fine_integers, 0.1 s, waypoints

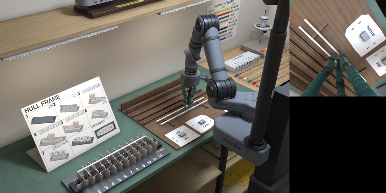R 473 -26 56, 1 0 -100, -100 0 -1, 18. Base. Camera -621 1228 1125, 64 -56 -53, -65 -76 1
47296,-2618,5597,-22193,22137,-125,1814,0,0,0

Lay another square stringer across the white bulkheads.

47296,-2618,4897,-22278,22133,-183,2813,1,-34,2
